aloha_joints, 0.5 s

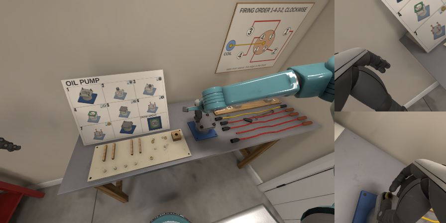R joints 117 51 -124 122 49 -72 104, 507 -259 61, -1 -1 -100, 93 -37 -1, 9, tips 18 30 107, 18 64 108, 7 43 74. L joints 50 111 -45 134 76 -46 40, 398 409 150, 0 0 -100, -100 0 0, 96, tips 15 12 123, 21 -106 124, 4 -106 125. Torso joints 254. Base. Head -14 44. Camera 169 -20 481, 69 -18 -70, -25 -97 0
[0.874, 1.932, -0.783, 2.332, 1.332, -0.806, 0.699, 1.00, 0.015, 0.012, 0.123, 0.021, -0.106, 0.124, 0.004, -0.106, 0.125, 2.044, 0.892, -2.169, 2.136, 0.861, -1.256, 1.813, 0.09, 0.018, 0.030, 0.107, 0.018, 0.064, 0.108, 0.007, 0.043, 0.074, 0.254, 0.000, 0.000, 0.000, -0.249, 0.775]

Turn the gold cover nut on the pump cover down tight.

[0.878, 1.937, -0.777, 2.334, 1.340, -0.810, 0.696, 1.00, 0.015, 0.012, 0.123, 0.021, -0.106, 0.124, 0.004, -0.106, 0.125, 2.147, 1.088, -2.288, 2.010, 1.237, -0.588, 0.560, 0.09, 0.017, 0.030, 0.107, 0.017, 0.065, 0.108, 0.007, 0.044, 0.074, 0.252, 0.000, 0.000, 0.000, -0.248, 0.776]
